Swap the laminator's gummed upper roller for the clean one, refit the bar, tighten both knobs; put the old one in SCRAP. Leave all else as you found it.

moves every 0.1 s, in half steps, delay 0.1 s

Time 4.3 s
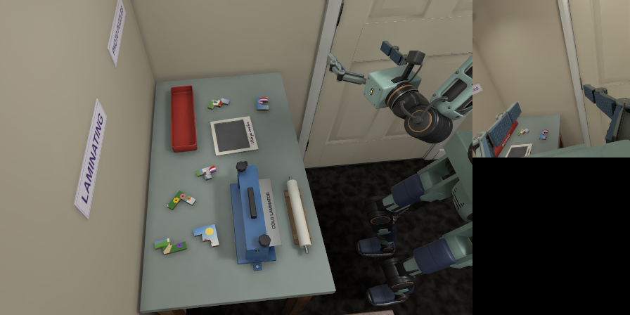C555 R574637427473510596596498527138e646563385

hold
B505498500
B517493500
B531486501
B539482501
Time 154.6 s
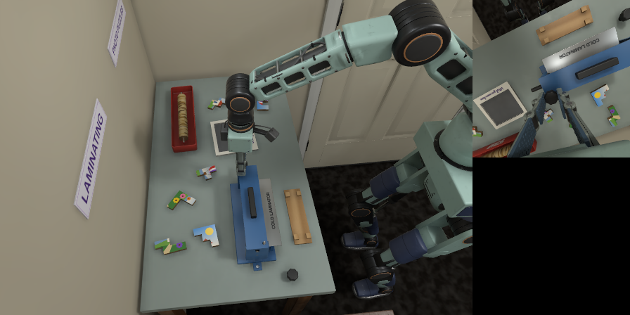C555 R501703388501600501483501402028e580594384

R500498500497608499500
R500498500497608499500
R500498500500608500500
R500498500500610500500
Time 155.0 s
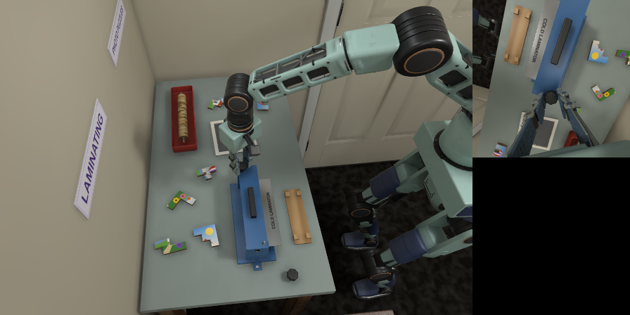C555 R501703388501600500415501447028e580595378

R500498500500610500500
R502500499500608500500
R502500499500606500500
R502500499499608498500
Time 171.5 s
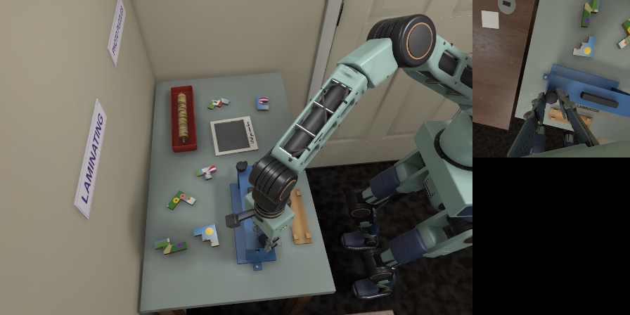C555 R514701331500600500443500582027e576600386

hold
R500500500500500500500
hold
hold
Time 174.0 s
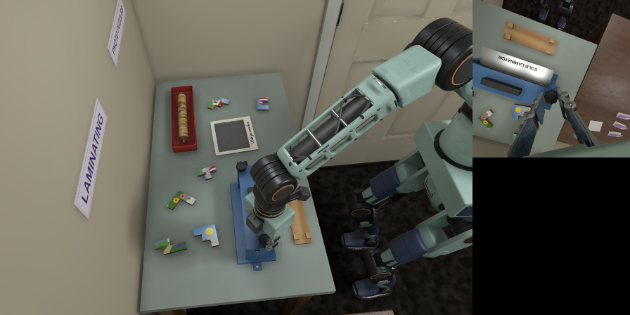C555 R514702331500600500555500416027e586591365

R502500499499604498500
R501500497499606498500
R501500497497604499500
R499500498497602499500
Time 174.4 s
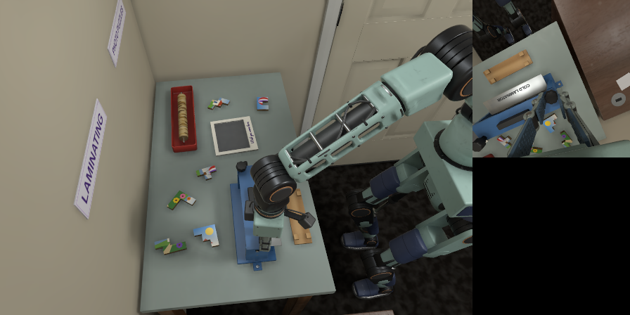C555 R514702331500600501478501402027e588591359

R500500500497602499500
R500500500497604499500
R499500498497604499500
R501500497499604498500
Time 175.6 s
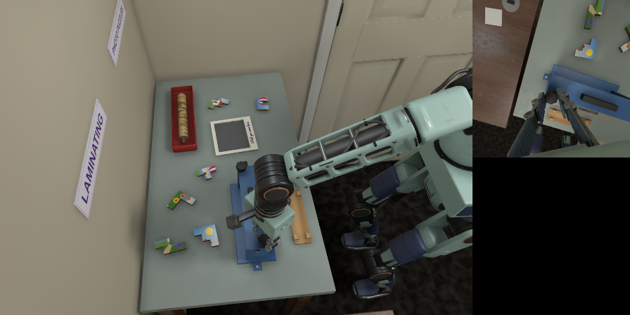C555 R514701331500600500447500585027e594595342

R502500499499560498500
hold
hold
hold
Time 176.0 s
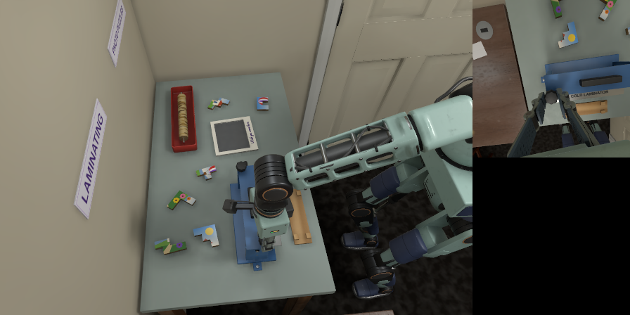C555 R514701331500600500480500598027e595596339

R500500500499498498513
R502502499499490498500
R502500499500450500500
R499500503500410500500
R498500501500394500500
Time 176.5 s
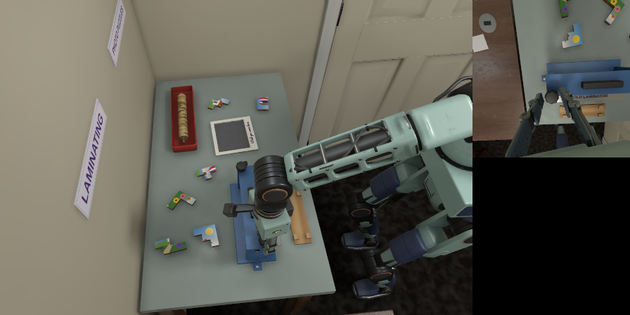C555 R514702331500600500464500593041e595596340

R498500501498390501500
R500498500499390503500
R500500500501392502500
R499500498500390500500
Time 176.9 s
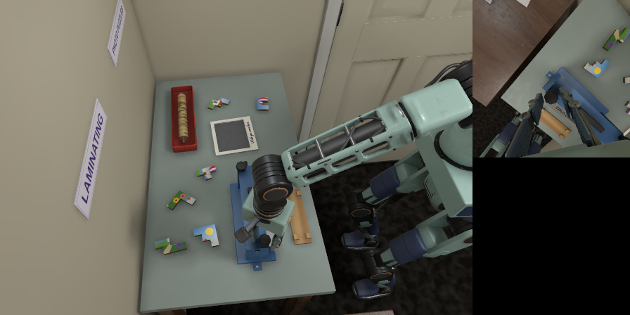C555 R514702331500600500407500538041e593594346

R500500500500392500500
R501498502498392501500
R500498500498392501500
R500500500501390502500
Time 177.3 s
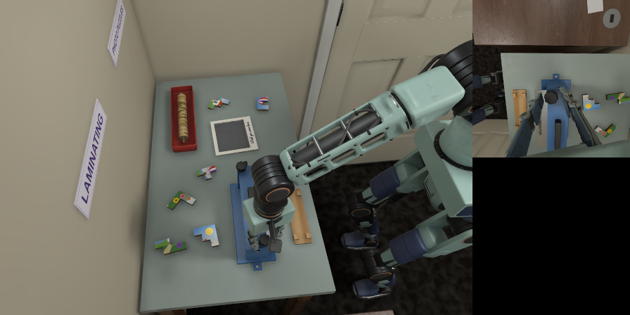C555 R514702331501600500410501456041e590592352

R500500500501388502500
R500500500500390500500
R498500501500392500500
R500502500500392500500
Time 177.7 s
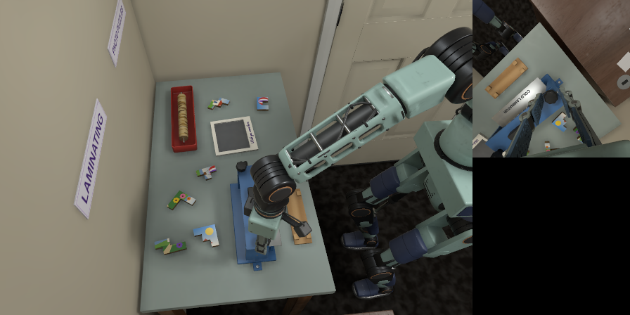C555 R514702331500600500473500404041e588591358

R500500500500392500500
R500500500500390500500
R500500500500390500500
R500500500500392500500
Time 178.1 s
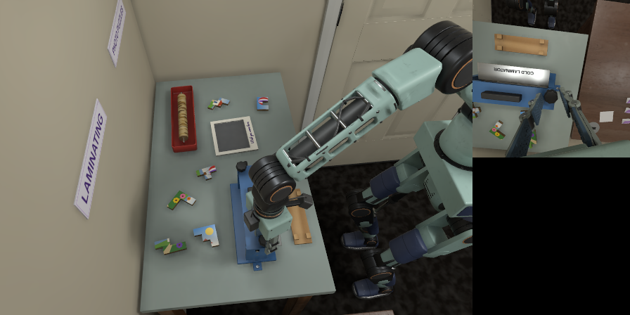C555 R514702331501600500553500415041e585592364

R500500500500390500500
R500500500500390500500
R500500500498392501500
R500500500498390501500
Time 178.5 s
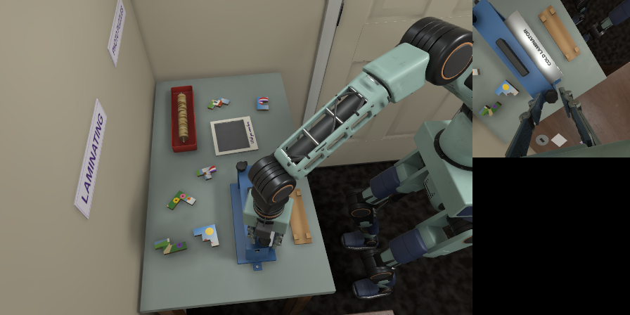C555 R514702331501600501598499482041e583593370

R501502502501390502500
R500502500501392502500
R500500500500388500500
R500500500500390500500
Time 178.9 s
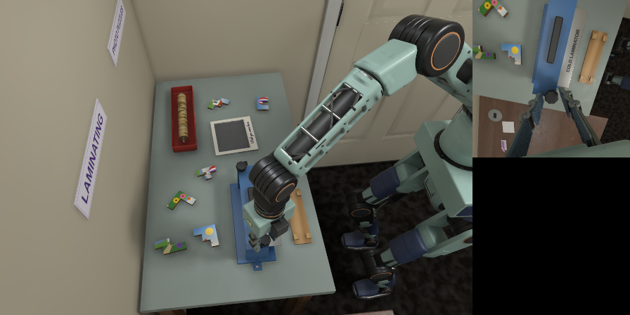C555 R514702331500600500579500561041e581594376

R500500500500390500500
R500500500500392500500
R500502500500392500500
R500500500500392500500
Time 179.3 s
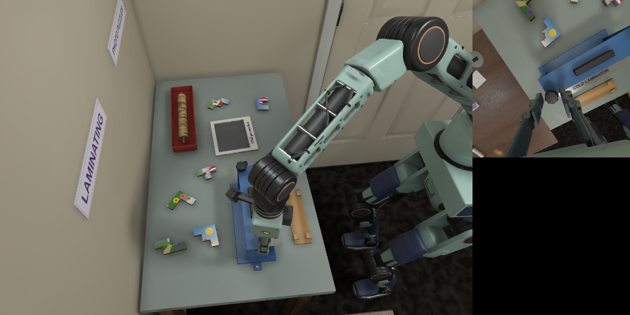C555 R514702331501600500508500600041e578598381

R500500500500396500476
R500500500500438500500
R500500500500488500500
R500500500500542500500
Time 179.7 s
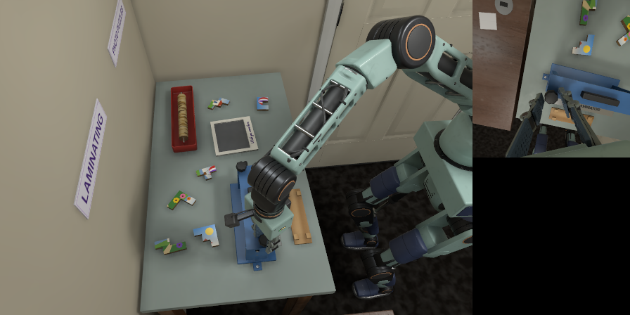C555 R514702331501600500444500583034e576601385

R500500500500584500500
R500500500500602500500
R500500500500606500500
R500500500500604500500
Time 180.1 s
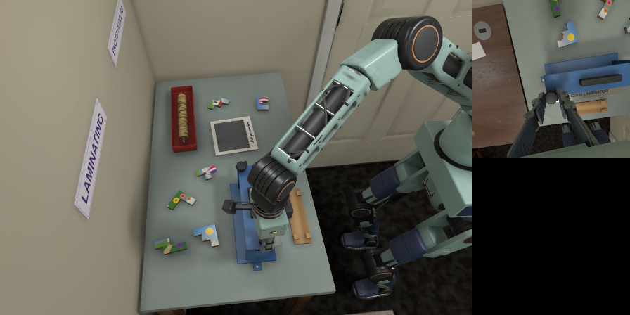C555 R514702331501600500492500600028e577598382

R500500500500604500500
R500500500500604500500
R500500500500602500500
R500500500500604500500
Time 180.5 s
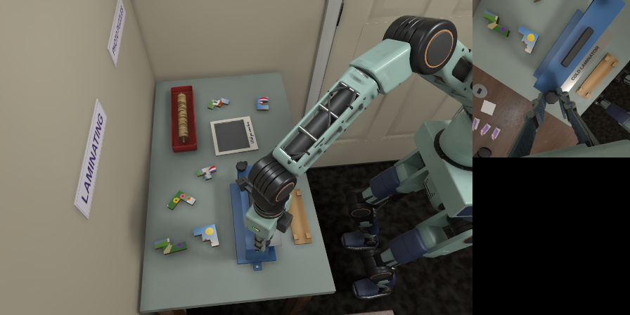C555 R514702331501600500565499576028e580595377

R500500500500604500500
R499500498500604500500
R499500498500604500500
R499500498500602500500
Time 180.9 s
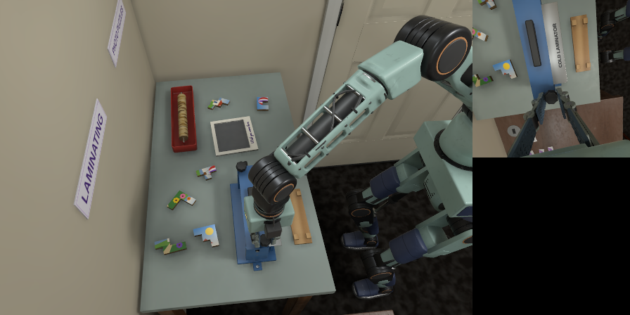C555 R514702331501600500600499507028e582593371

R499500498500604500500
R499500498500602500500
R499500498498604501500
R499500498498604501500
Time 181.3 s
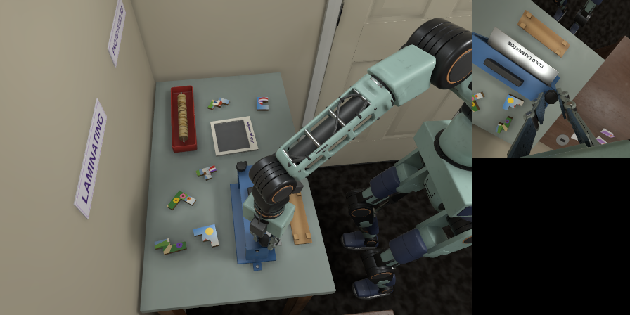C555 R514702331501600501576500435028e585592366

R499500498499604498500
R499500498499604498500
R499500498498602501500
R500500500498604501500
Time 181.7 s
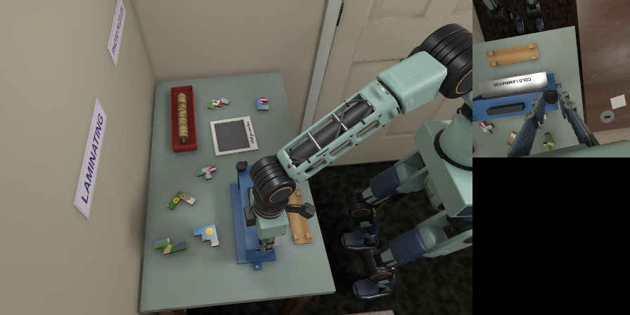C555 R514702331501600501508501400028e587592360

R500500500498604501500
R500500500498602501500
R500500500499602498500
R500500500499602498500
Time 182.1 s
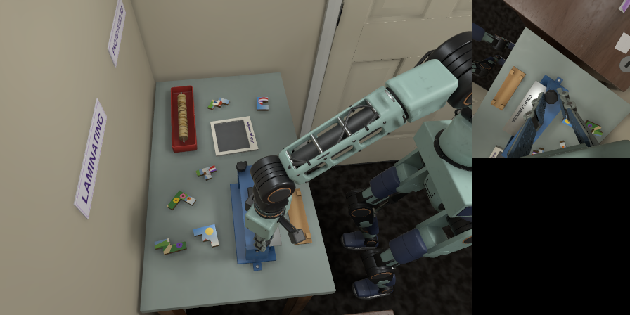C555 R514702331500600500435501424028e590592355

R500500500500604500500
R500500500500602500500
R500500500499604498500
R500500500499604498500
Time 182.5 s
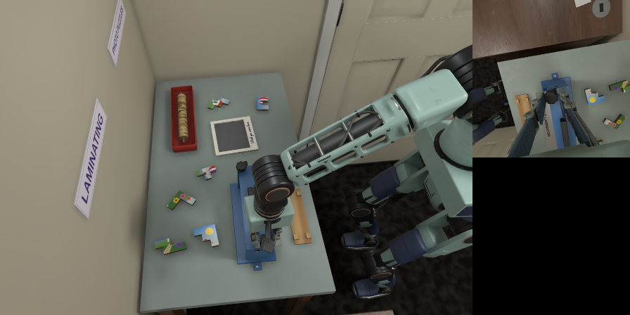C555 R514702331500600500400500492028e592593349

R502500499499604498500
R502500499499602498500
R502500499498602496500
R502500499498602496500
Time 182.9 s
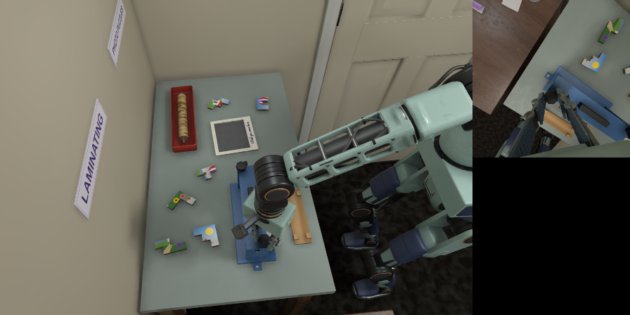C555 R514702331499600500425499566028e594594343

R502500499498596496500
R502500499499558498500
R502500499499520498500
hold
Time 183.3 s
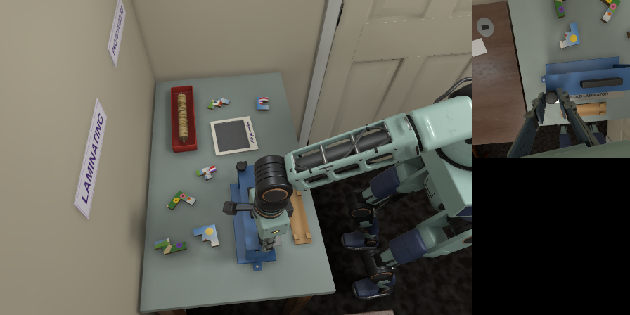C555 R514702331500600501479499598028e595597339

hold
R502500499499498498513
R502500499499488498500
R502500499500450500500
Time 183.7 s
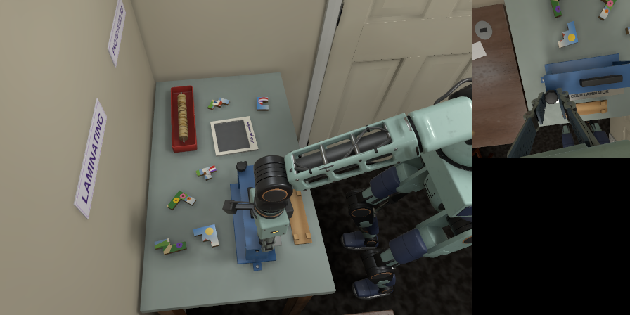C555 R514702331500600501480499598029e595597339

R499500503498410501500
R499500503498392501500
R498500501501390502500
R500500500501390502500
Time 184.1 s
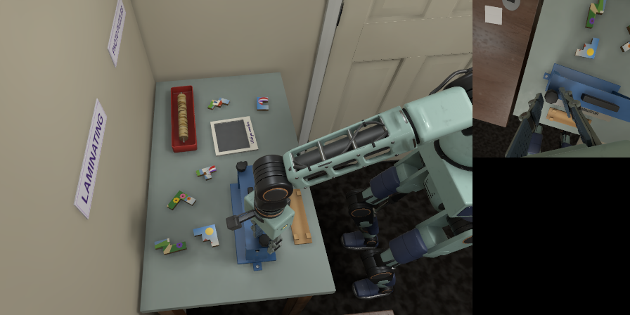C555 R514702331500600500430500572041e594595343

R500500500500390500500
R500498500500392500500
R500498500498390501500
R500500500498390501500
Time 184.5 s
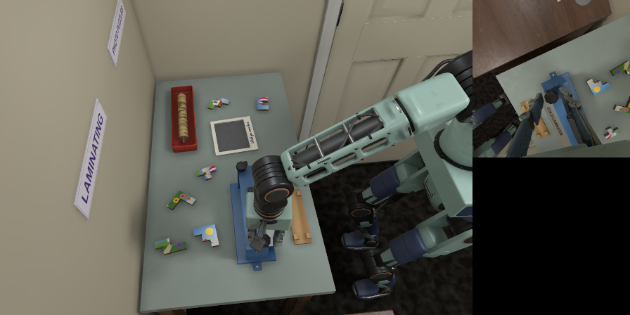C555 R514702331501600500400501497041e592593349

R500502500501390502500
R500500500501390502500
R500498500500390500500
R498500501500390500500
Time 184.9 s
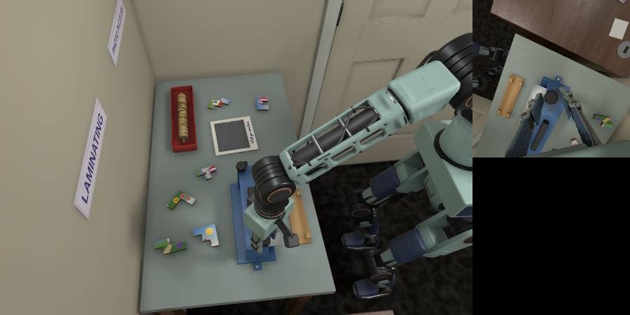C555 R514702331500600500435500424041e589592355

R500500500500392500500
R500500500500392500500
R500500500500390500500
R500500500500392500500
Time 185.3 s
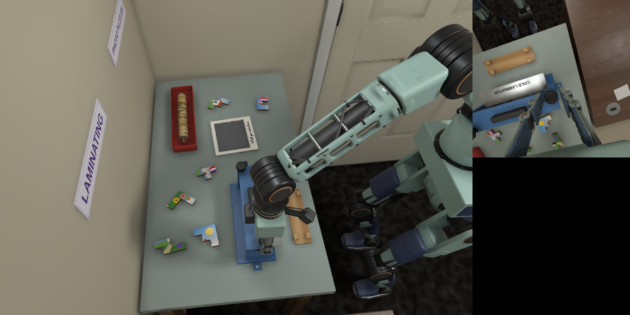C555 R514702331501600500514500401041e587592361

R500500500498392501500
R500500500498390501500
R500500500501392502500
R500500500501390502500
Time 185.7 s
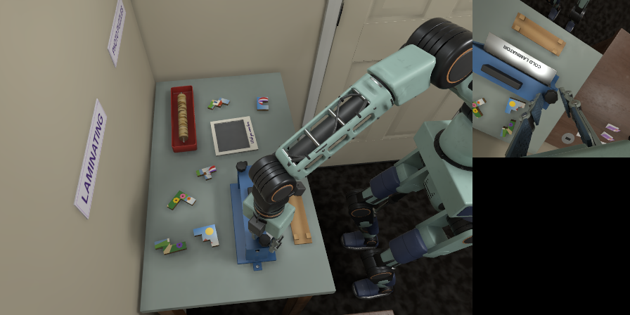C555 R514702331501600500583499444041e584592367

R500500500500390500500
R500502500500392500500
R500502500500392500500
R500500500500390500500
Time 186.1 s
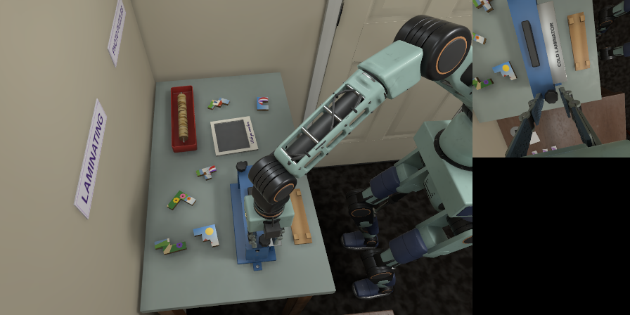C555 R514702331500600500597500523041e582594373

R498500501500390500500
R500500500500390500500
R500500500501392502500
R500500500501392502500
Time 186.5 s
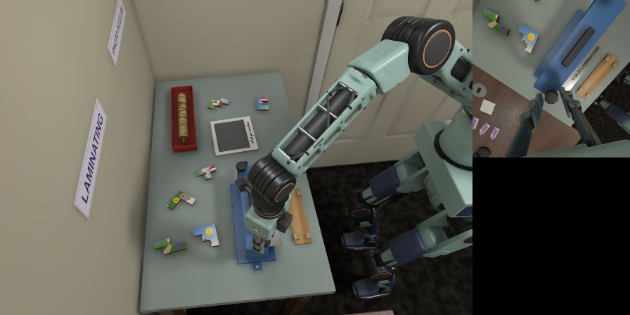C555 R514702331501600500547500588041e579596379

R500500500500392500500
R500500500500390500500
R500502500500398500475
R500500500500438500500
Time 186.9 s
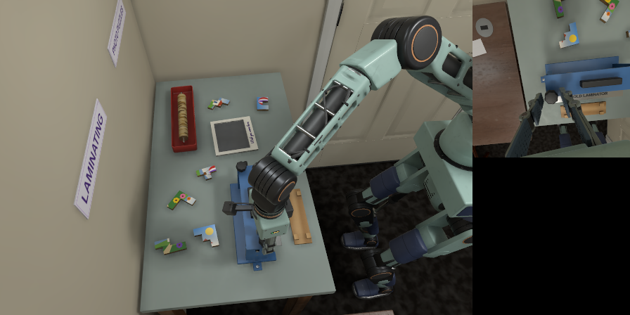C555 R514702331500600500467500594041e577599384

R500500500500490500500
R500500500500544500500
R500500500500584500500
R500500500500600500500
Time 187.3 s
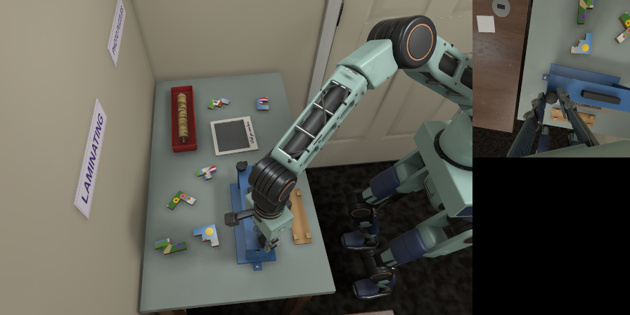C555 R514702331500600500455500590028e576600385

R500500500500604500500
R500500500500606500500
R500500500500606500500
R500500500498602501500
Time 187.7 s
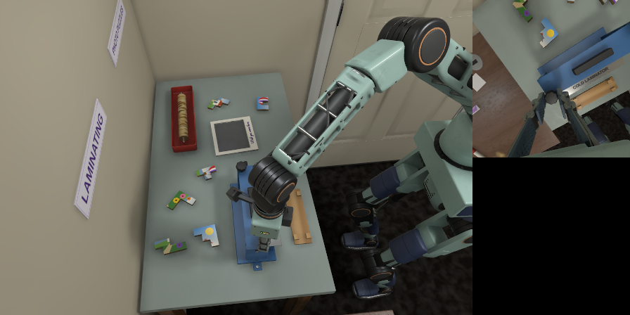C555 R514702331500600501531499595028e579597379

R500500500498600501500
R502500499500602500500
R500500500498602501500
R499500498498604501500
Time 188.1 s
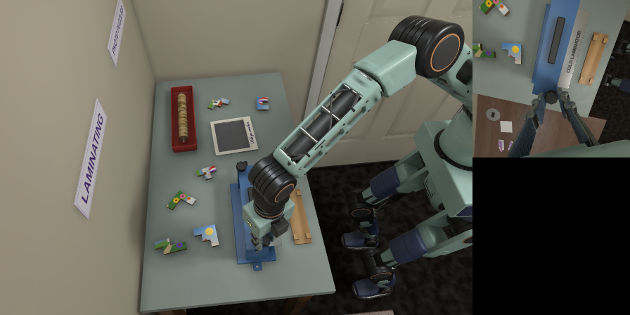C555 R514702331501600501589499546028e581594374

R499500498500604500500
R499500498500602500500
R499500498500604500500
R499500498500602500500
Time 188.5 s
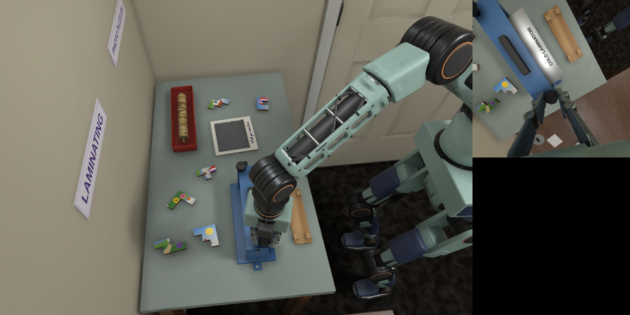C555 R514702331500600500595500469028e584592369

R499500498499604498500
R499500498499602498500
R499500498499604498500
R499500498500602500500
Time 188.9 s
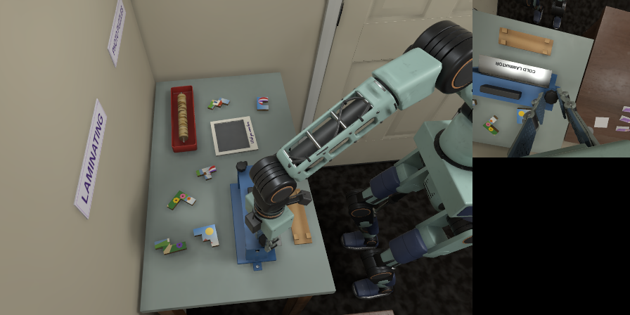C555 R514702331501600501545500411028e586592363

R499500498498600501500
R500500500498602501500
R500500500497604499500
R500500500497602499500
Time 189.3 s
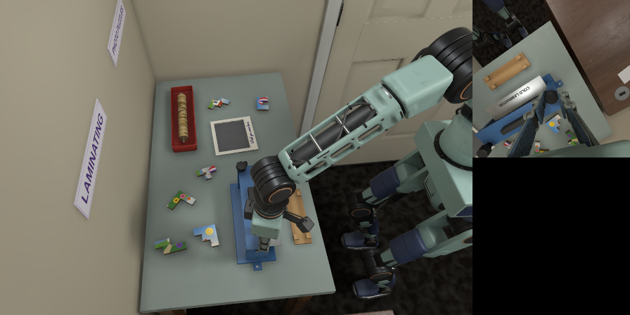C555 R514702331500600501469501405028e588592357

R500500500500604500500
R500500500500604500500
R500500500500604500500
R500500500500604500500
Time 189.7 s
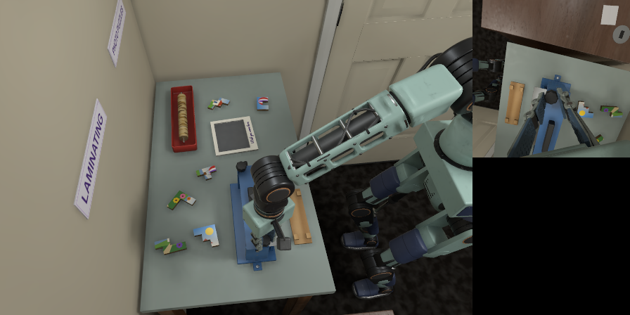C555 R514702331501600500411501455028e590592352

R500500500499602498500
R500500500499604498500
R502500499499602498500
R502500499499602498500
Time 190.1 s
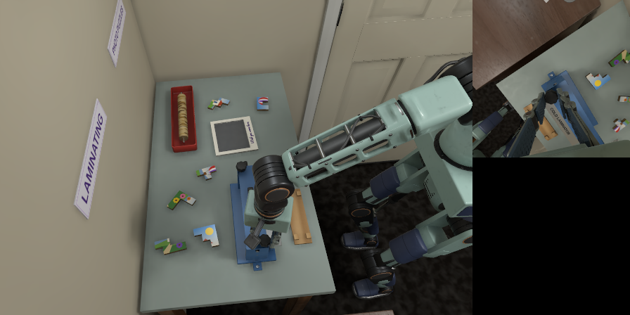C555 R514702331500600500405500532028e593594346

R502500499498604496500
R502500499498604496500
R502500499498596496500
R502500499498558496500
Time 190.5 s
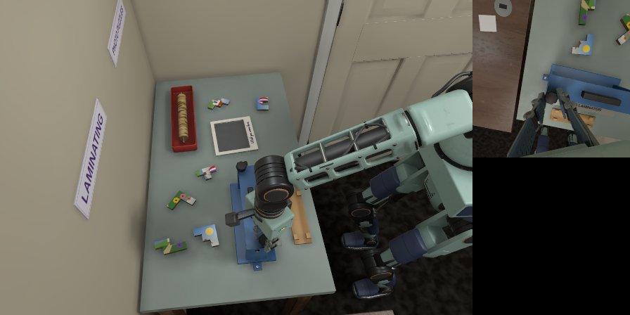C555 R514702331499600500455499590028e595596341

R502500499499520498500
hold
hold
R502500499499498498513
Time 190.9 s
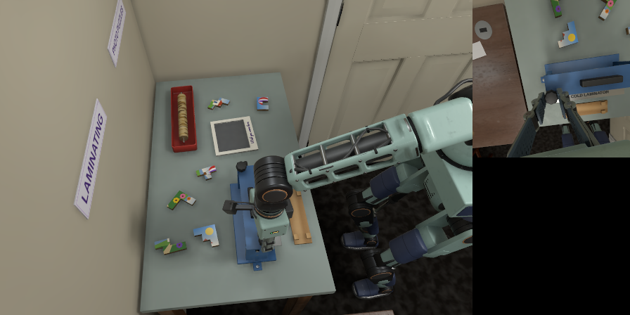C555 R514702331500600501480499598028e595597339

R502500499499488498500
R502500499498452501500
R499500503498416501500
R499500503500398500500
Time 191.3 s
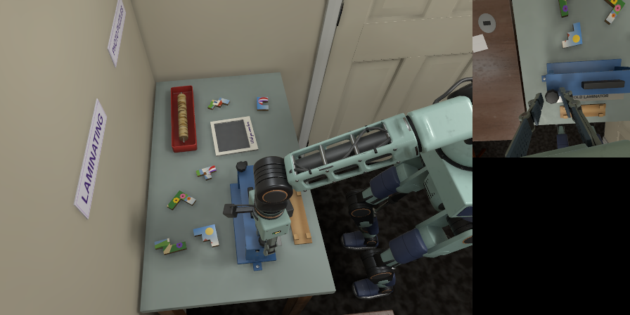C555 R514702331500600500465500594041e595596340

R498500501501396502500
R500498500501394502500
R500500500500394500500
R500500500500398500500
